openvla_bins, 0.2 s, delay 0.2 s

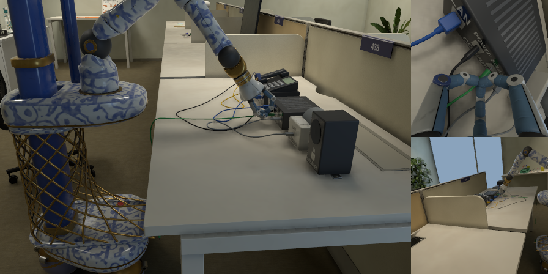R 222 -80 1305, 57 76 31, 41 6 -91, 1, tips 0 -9 133, 5 3 130, -7 6 134. Base. Camera 1195, 0 -93 -37

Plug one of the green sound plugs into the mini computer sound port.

128 128 128 128 128 128 0 128 128 128 128 128 128 128 128 128 128 128 128
